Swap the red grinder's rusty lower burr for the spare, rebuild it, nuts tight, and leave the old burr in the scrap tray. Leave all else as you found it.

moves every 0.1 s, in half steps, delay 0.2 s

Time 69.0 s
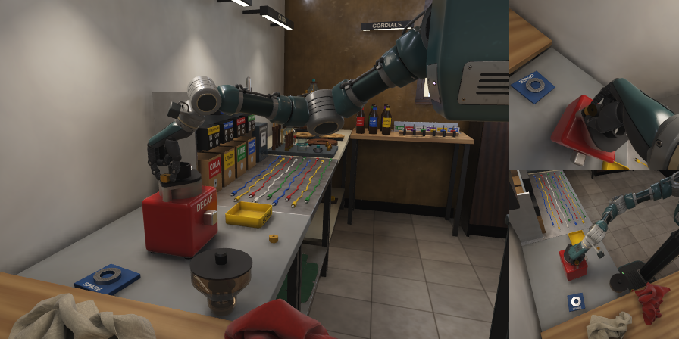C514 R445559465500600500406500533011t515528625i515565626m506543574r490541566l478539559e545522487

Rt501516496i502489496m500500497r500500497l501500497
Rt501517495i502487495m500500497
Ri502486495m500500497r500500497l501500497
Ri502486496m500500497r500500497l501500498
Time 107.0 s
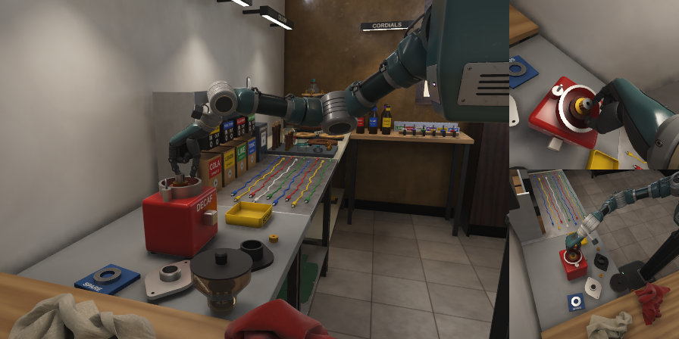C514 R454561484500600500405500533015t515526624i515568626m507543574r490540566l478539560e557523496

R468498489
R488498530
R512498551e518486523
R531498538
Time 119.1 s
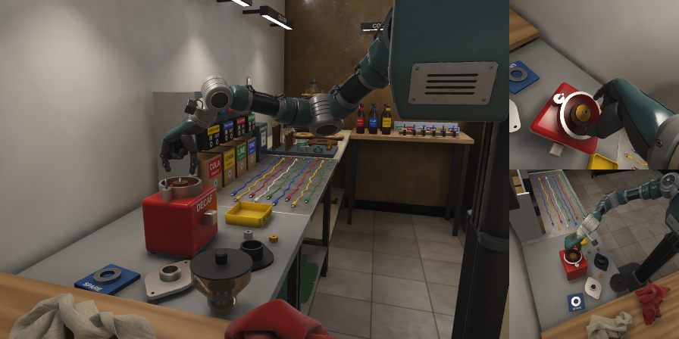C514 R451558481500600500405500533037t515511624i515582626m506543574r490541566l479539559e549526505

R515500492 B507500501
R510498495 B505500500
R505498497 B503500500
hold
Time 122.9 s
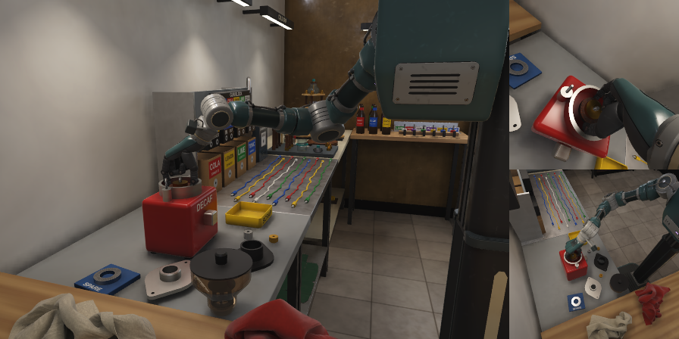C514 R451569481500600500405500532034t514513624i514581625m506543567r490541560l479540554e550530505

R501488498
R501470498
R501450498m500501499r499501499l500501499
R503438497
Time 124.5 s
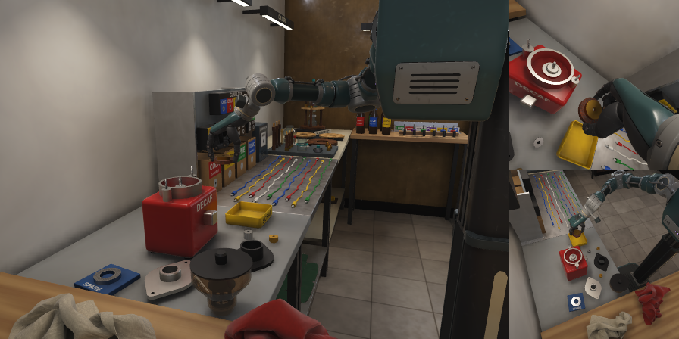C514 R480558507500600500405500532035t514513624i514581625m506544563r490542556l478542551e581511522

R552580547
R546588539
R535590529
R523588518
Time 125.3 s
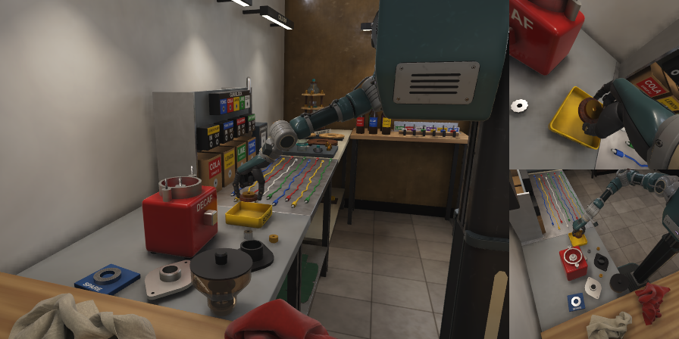C514 R496592522500600499406500533035t514513624i514581625m506544563r490542556l478542551e594509521

hold
hold
R503498499
hold
hold
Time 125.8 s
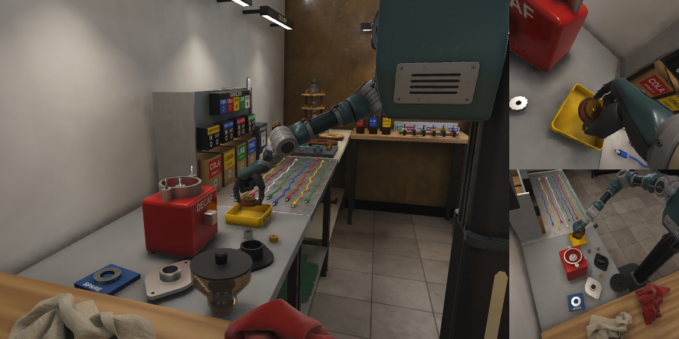C514 R496595522500600500406500533035t514513624i514581625m506544563r490542556l478542551e594512519

hold
hold
R501514498e494504500
R500532500
R499544502
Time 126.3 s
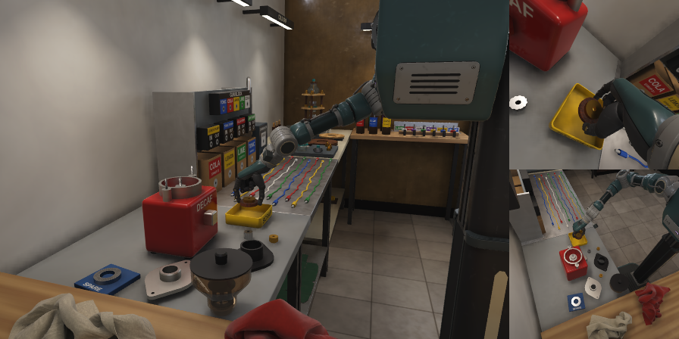C514 R496595522500600500406500533035t514513624i514581625m506544563r490542556l478542551e594512519

R499542502
R501534498
R501524496
R501512498
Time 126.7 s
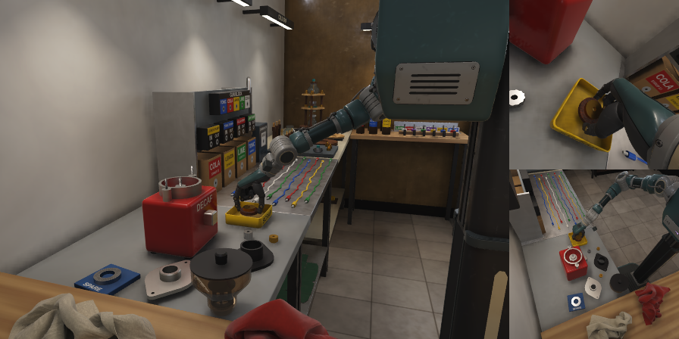C514 R496604523500600500406500533035t514513624i514581625m506544563r490542556l478542551e592518517

R501502498
hold
hold
hold
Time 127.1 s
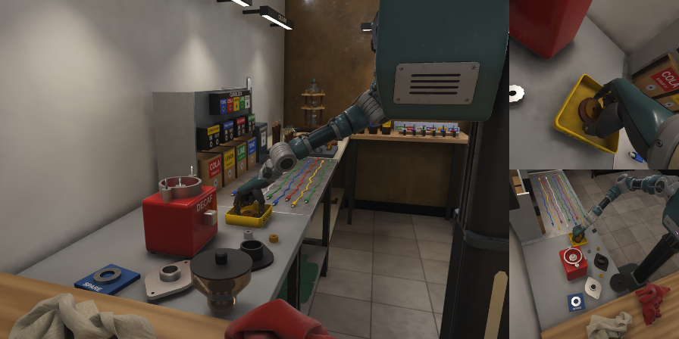C514 R496607523500600500406500533035t514513624i514581625m506544563r490542556l478542551e592519516

hold
R501496498
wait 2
R501498498
R501502498
R501506496
R501506496
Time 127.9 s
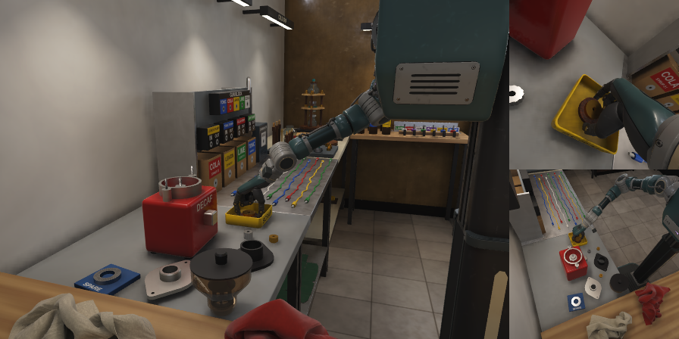C514 R496607523500600500406500533035t514513624i514581625m506544563r490542556l478542551e591520516

R501498498
hold
hold
hold
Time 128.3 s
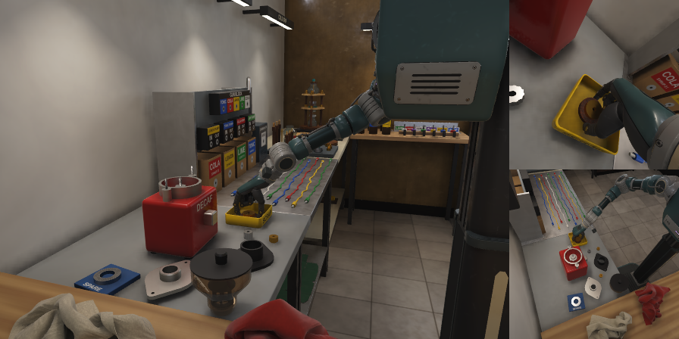C514 R496607523500600500406500533035t514513624i514581625m506544563r490542556l478542551e591520516

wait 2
Rt501505500i501495500
R501496496t500501500i500499500
Rt500499500i500501500
R501490498t500498500i500502500
R501472498t500498500i500502500
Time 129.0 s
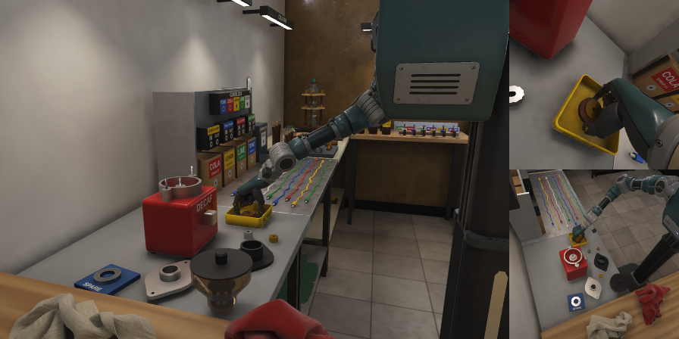C514 R496607523500600500406500533036t514512624i515582625m506544563r490542556l478542551e591520516

R501452496t500497500i500503500
R500440494t500496500i500504500m500499504r500499502l500499501
R498442493i500503500m500499507r500498506l501498505
R497462495t501498500m500499507l500499504
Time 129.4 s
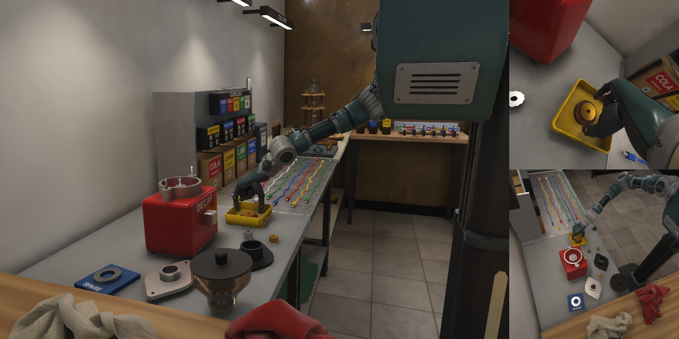C514 R495599523500600500406500533041t514509624i514585625m506544564r490542557l478541551e593515519

Rm500500506l500499503
Rm500500504r500500502l500500502
Rr500500502
Rm500500502r500500502l501500502
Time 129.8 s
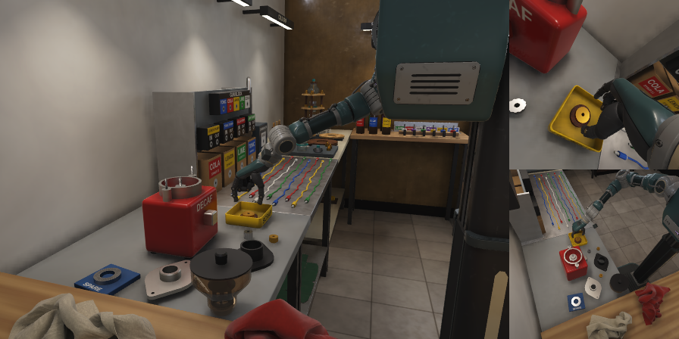C514 R495594522500600500406500533043t515507624i514587625m506543573r490540562l478540556e593512520

Rr500500502
Rr500500502l500500502
R503500497
Rl500500501
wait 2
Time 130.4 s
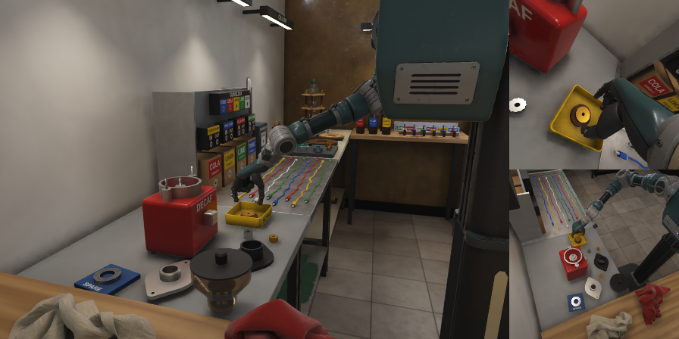C514 R495595522500600500406500533043t515506624i514587625m506543574r490540566l478540559e593512520

R496474492
R492446487
R484418478
R479406470
R470400463
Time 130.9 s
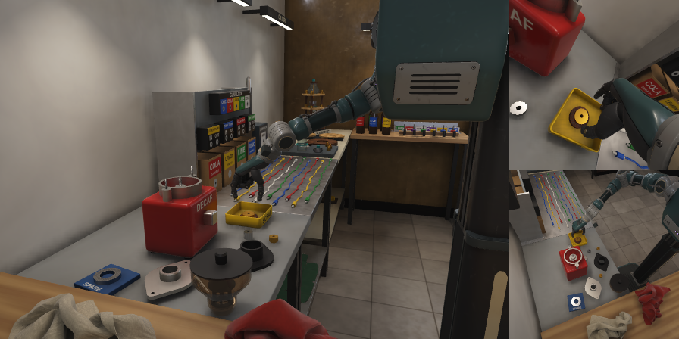C514 R494587521500600500406500533043t515506624i514587625m506543574r490540566l478540559e594508521

R468402457
R462408449
R456416443
R450424437
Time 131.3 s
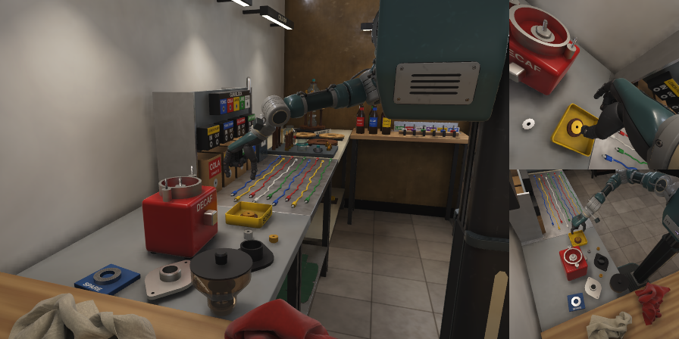C514 R488570514500600500406500533043t515506624i514587625m506543574r490540566l478540559e591505523

R445434431
R439446424
R436456421499500502500
R433468418e401534469
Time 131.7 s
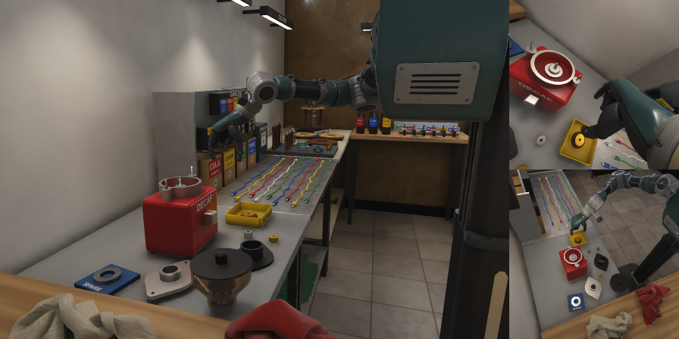C514 R476552500500600500406500533043t515506624i514587625m506543574r490540566l478540559e574515520

R431478416
R432488414
R432496414
R432504414
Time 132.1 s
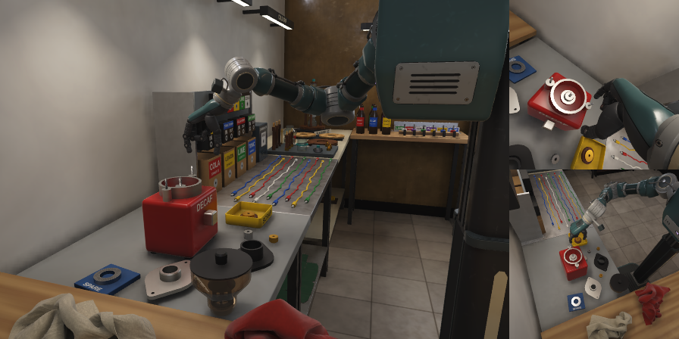C514 R461546483499600500406499533043t515506624i514587625m506543574r490540566l478540559e552522512

R430512415
R431522416
R435530419
R438540422501498503500
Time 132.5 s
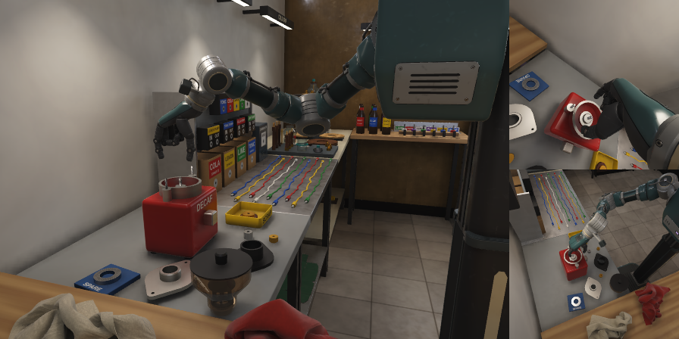C514 R448547468499600500406499533043t515506624i514587625m506543574r490540566l478540559e538526502

R439548424e449510438
R444560428e457510439
R448570436
R454580442
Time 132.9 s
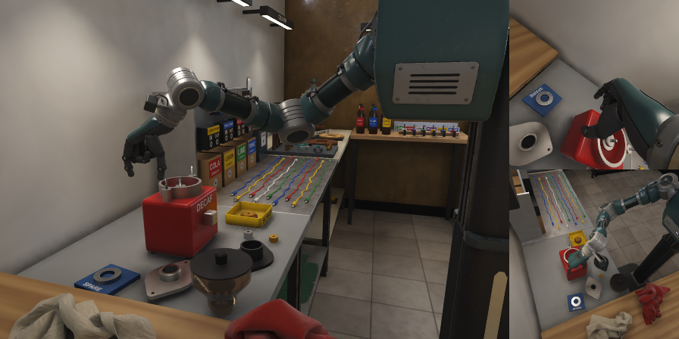C514 R433557450499600501405499532043t515506624i514587625m506543574r490540566l478540559e523529485

R458586448
R464592456
R470598463
R477596469
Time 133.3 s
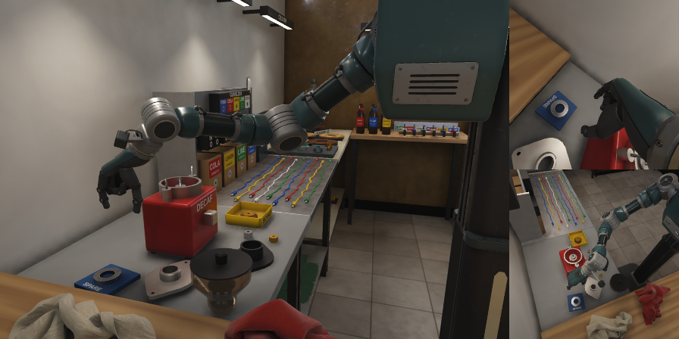C514 R422574439499600501405499532043t515506624i514587625m506543574r490540566l478540559e517532472

R483586475
R489566484e491502465
R494546492
R499522497
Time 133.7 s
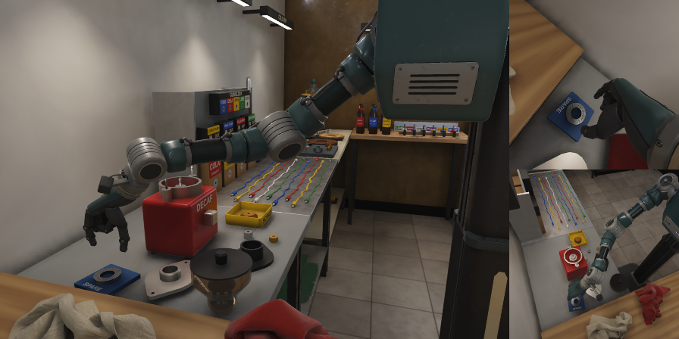C514 R417593433499600501405499532043t515507624i514587625m506543574r490540566l478540559e515534461

hold
R503500499
hold
hold
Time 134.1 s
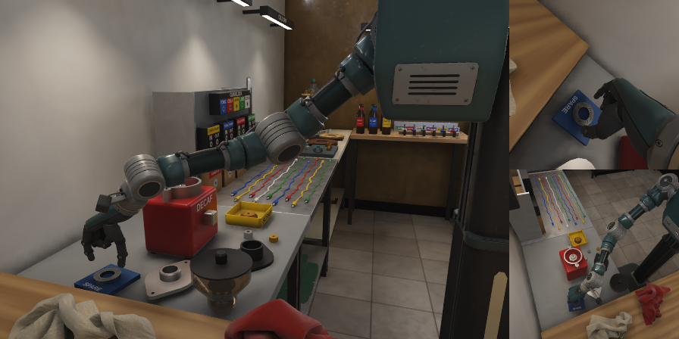C514 R417597432498600501405498532043t515506624i514587625m506543574r490540566l478540559e515535460

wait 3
R501514498
R501530496500502500500
R502536494e493496483
R501530496e488490492
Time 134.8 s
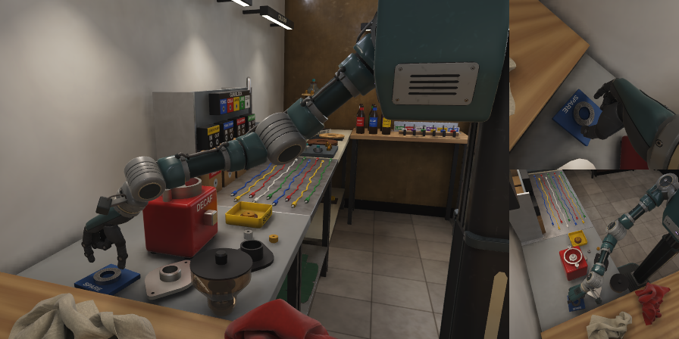C514 R417601432498600500406498533043t515506624i514587625m506543574r490540566l478540559e515535458

R500522500e489488496
R503514499e493492496
R503506499e495494496
R503502499t500501500
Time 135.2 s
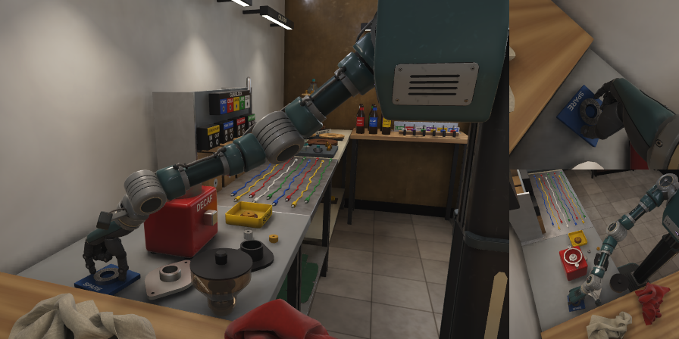C514 R417606432498600501406498533044t515506624i514587625m506543574r490540566l478540559e513533457

hold
hold
Rt500505500i500495500
R503500499
Ri500495500e495494503
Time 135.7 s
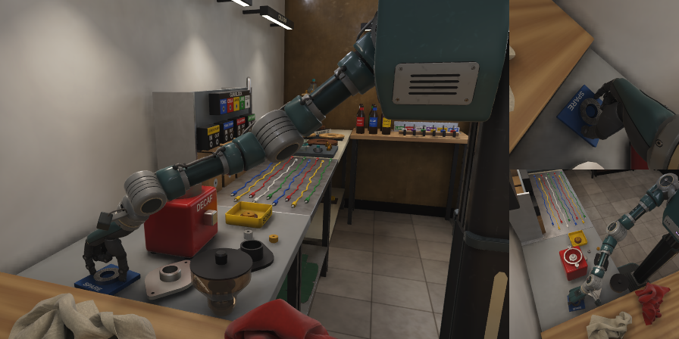C514 R417606432498600500406498533043t515507624i514586625m506543574r490540566l478540559e513533458

Rt500505500i500495500
Ri501495500
Rt501505500i501500500
Rt501500500i501499500
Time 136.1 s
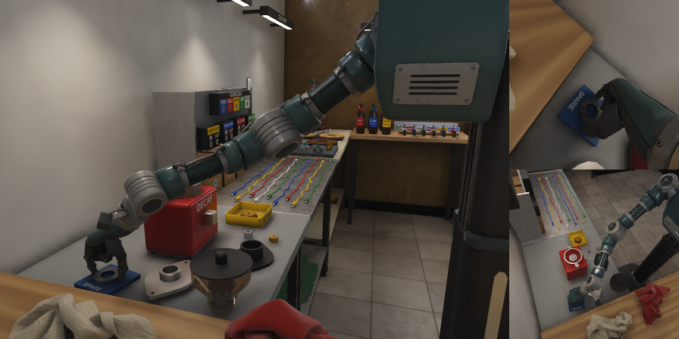C514 R417606432498600500406498533037t514510624i514581625m506543574r490540566l478540559e513532458

Rt500504500i500495500m500500499r500500499
Rt500506500i500493500m500500497r500500497l501500498
hold
Rt500507500i500494499m500500497r500500497l501500497
Rm500500497r500500497
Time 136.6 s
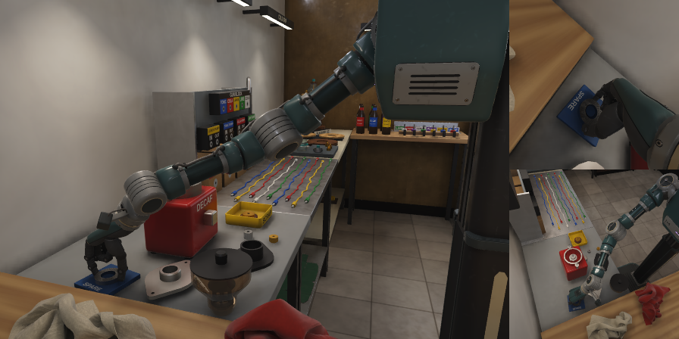C514 R417606432499600500406499533035t515510624i515578626m506543573r490540564l479540558e513532458

Rm500500497l500500498
Rm500500497r500501498l500501498
hold
hold
Rm500501499r500501499l500500499
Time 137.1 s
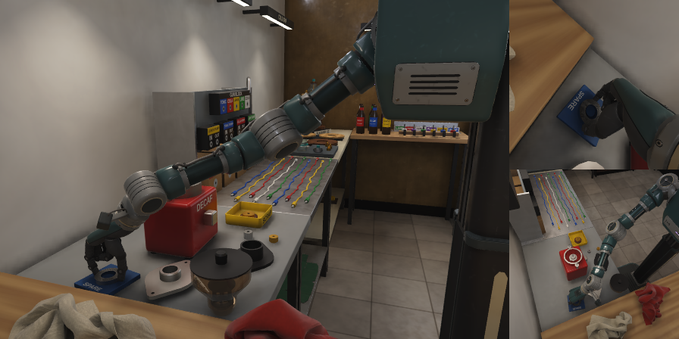C514 R417606432499600500406499533035t515510624i515578625m506543568r490540560l479540555e513532458

R501498498e496494501
R501496498e492490504
R500492500e494490506
R503476499e495490515
R503454499
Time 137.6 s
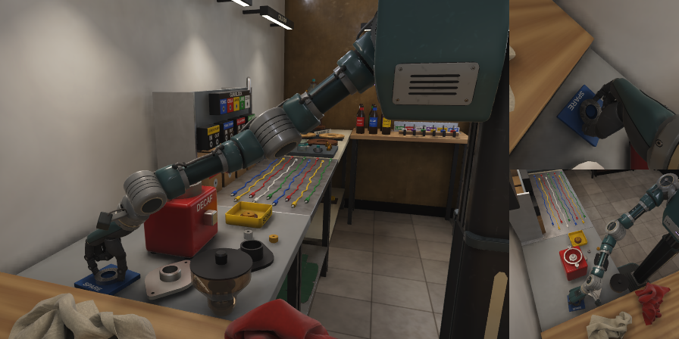C514 R417606432499600500406498533035t515511624i515578625m506544567r490541559l478540554e512531459

R504428501
R507408504
R511398510
R513398517e498470550
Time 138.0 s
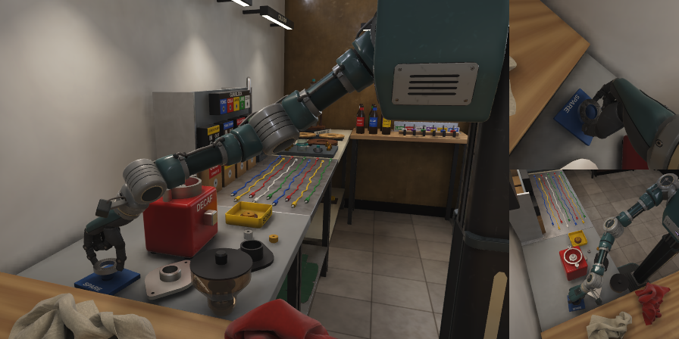C514 R417595432498600500406498533035t515511624i515578625m506544567r490541559l478540554e512528467

R519402525e501468553
R525404532
R533410541
R536416548
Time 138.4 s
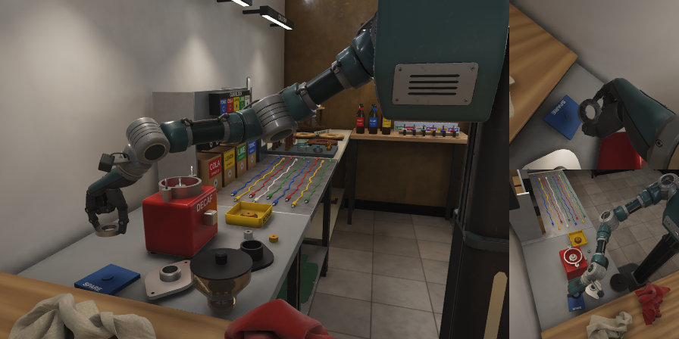C514 R420574437498600501406498533035t515511624i515578625m506544567r490541559l478540554e513522479

R541428558
R546434564
R550444570
R553452573
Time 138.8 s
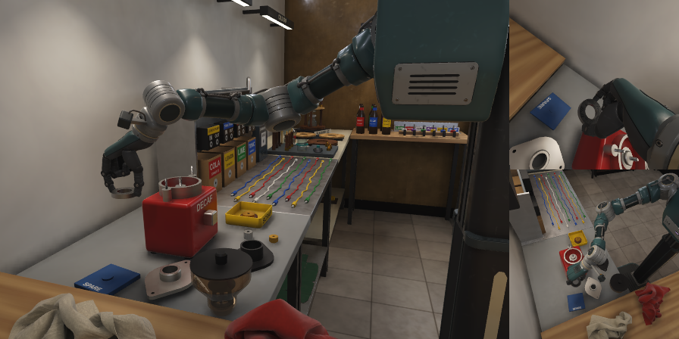C514 R428558448498600501406498533035t515511624i515578625m506544567r490541559l478540554e519518492

R555462576
R556470578
R557488581t499507500i501494500
R556506578
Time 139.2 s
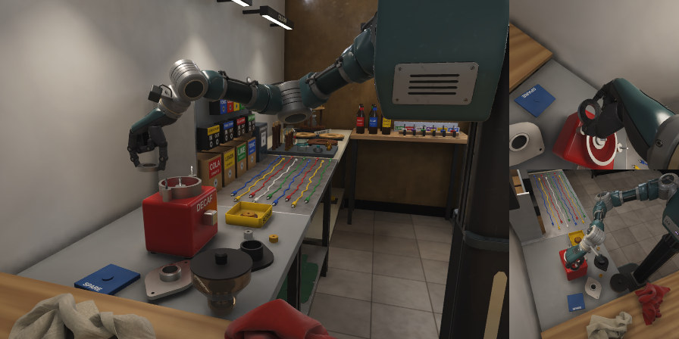C514 R439548464498600500406498533035t515511624i515578625m506544567r490541559l478540554e532515505

R543532561
R529552539
R515552518502500501500e532508511
R506538506
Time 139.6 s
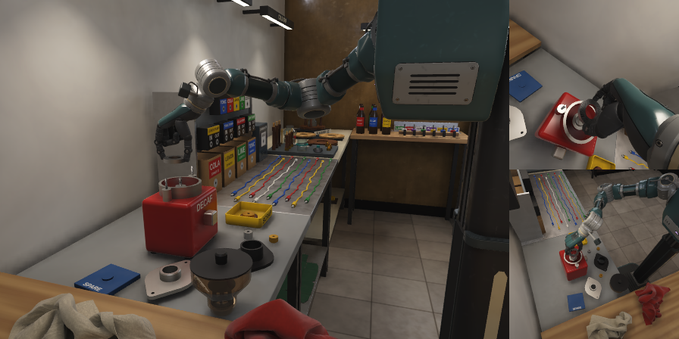C514 R450552479498600500406498533035t514511625i515579626m506544567r490541559l478540554e545516513

R502518501
hold
hold
R501498496
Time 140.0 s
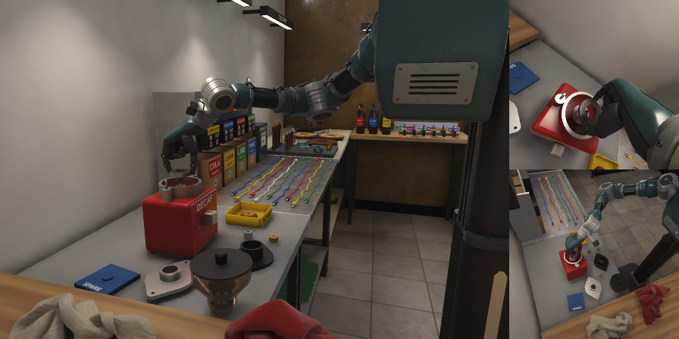C514 R451559481498600501406498533035t514511625i515579626m506544567r490541559l478540554e547516514

hold
Rt502507499
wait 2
R499512497
R497526497
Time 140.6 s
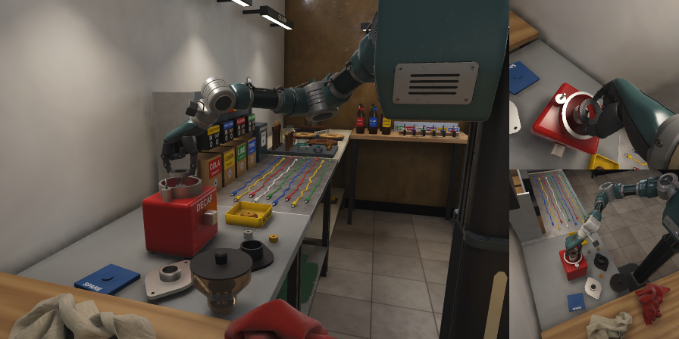C514 R451559481498600501406498533035t515512624i515579626m506544567r490541559l478540554e547516513

R497532497
R499526497t499506500
R501516498
hold
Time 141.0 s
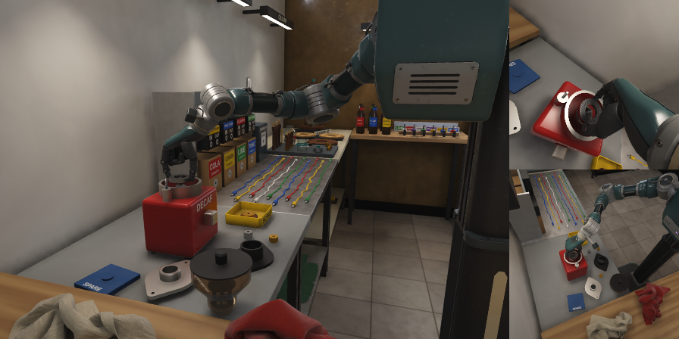C514 R450564481498600501406498533035t515512624i515579626m506544567r490541559l478540554e547519512

hold
hold
R501500496
R501502496
R501506498
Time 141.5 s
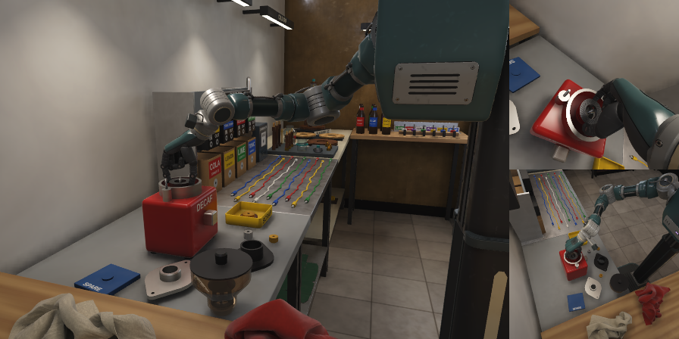C514 R450566481498600501406498533035t514511624i515579626m506544567r490541559l478540554e547519512

R501508498
R501508498
R501506498
R501506498
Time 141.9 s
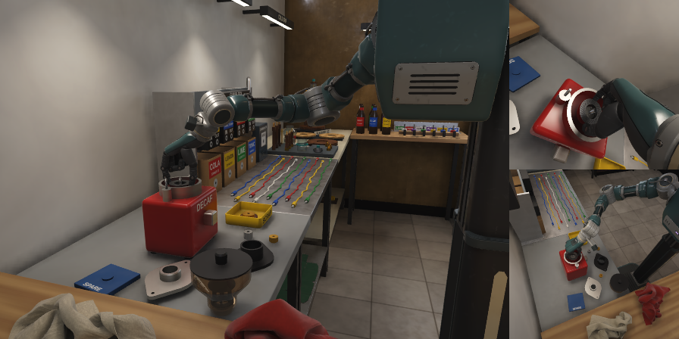C514 R450567480498600501406498533035t514511624i515579626m506544567r490541559l478540554e548520512

R501508496
R501506496
R501498498
Rt502507499
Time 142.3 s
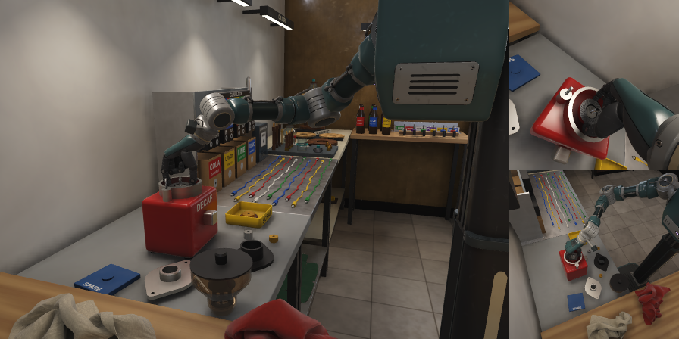C514 R450569481498600501406498533035t514511624i515578626m506544567r490541559l478540554e548521511

hold
hold
hold
hold
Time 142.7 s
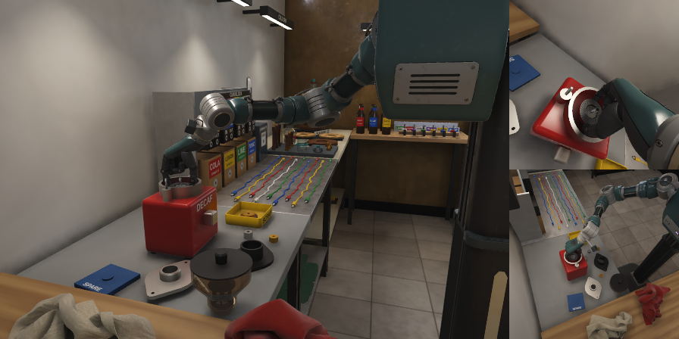C514 R450569481498600501406498533035t515511624i515578626m506544567r490541559l478540554e548520511

R503496497t500506500i500495499
Rt500502500i500498500
Rt500499500i500501500
R501492496t500499500
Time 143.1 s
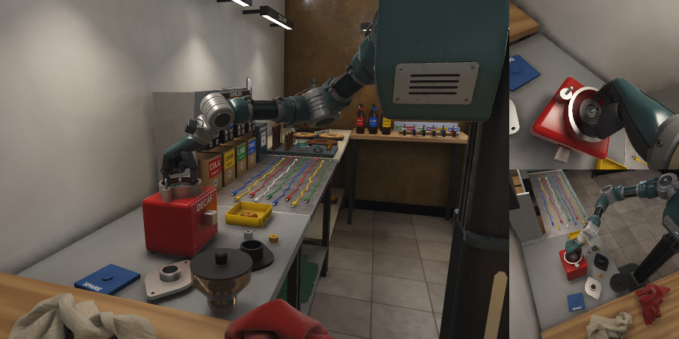C514 R450569481498600501406498533035t515511624i515578625m506544567r490541559l478540554e548520511

R501476496t500498500i500502500
R501458498t500498500i500502500
R504442501t500499500i500504500m500500502r500500502l500500502
R509432505t500501500m500499505r500498503l500499504
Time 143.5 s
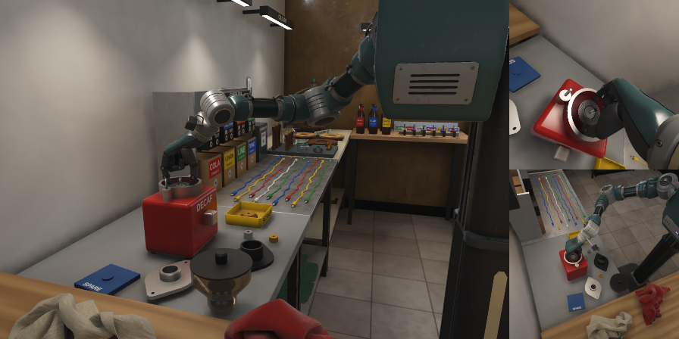C514 R450566480498600501406498533038t515509624i515580626m506544567r490541559l478540554e548520512

R526426522t500502500i500501500m500500505r500498503
R546432539m500500505r500499503l501499503
R564460555
R573492565r500500502l500500502e590460541
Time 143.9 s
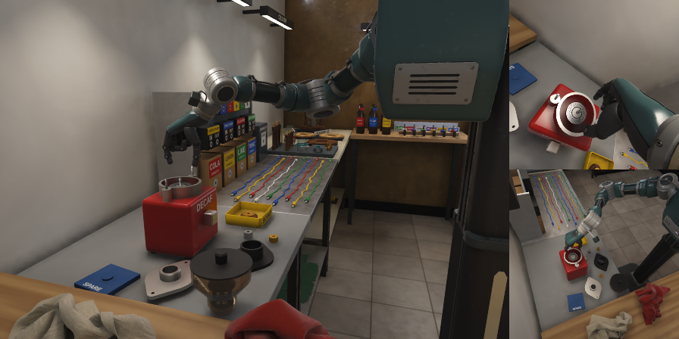C514 R454552484498600501406498533039t515510624i515583626m506544571r490540562l478539557e549515515

R576518568m500500501r500500502l500500501
R574532567l500500501
R571542564
R567548563
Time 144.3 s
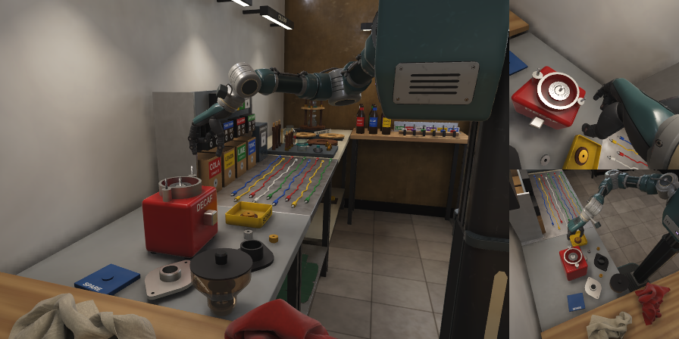C514 R469551498498600501406498533038t515510624i515583626m506544574r490540565l478539559e566507523

R564556560
R563564557
R559572551
R552580545499500502500
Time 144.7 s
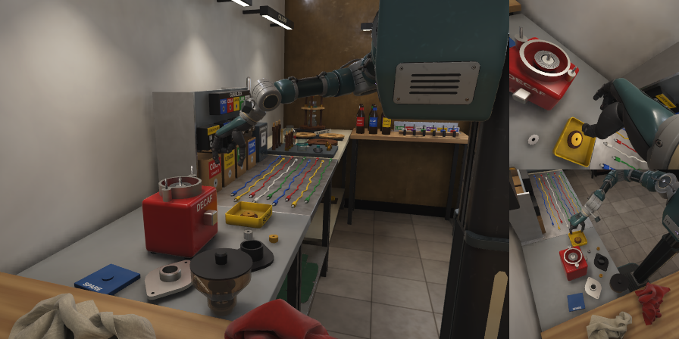C514 R484564512498600501406498533038t515510624i515583626m506544574r490540565l478539559e587498526

R542588538
R535592529
R523592518
R514584509
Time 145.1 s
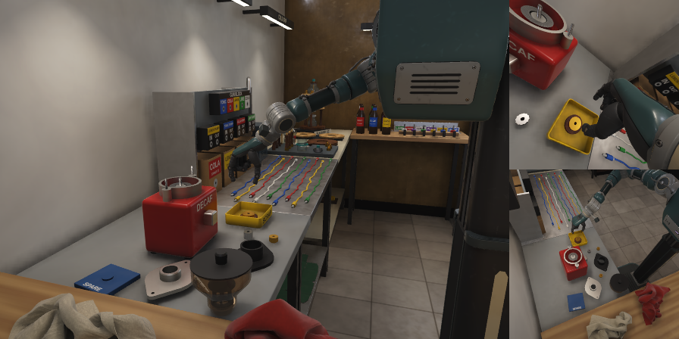C514 R493579520497600500406498533038t515510624i515583626m506544574r490540565l478539559e591496525

R508564503
R504542499502500501500
R503520499
hold
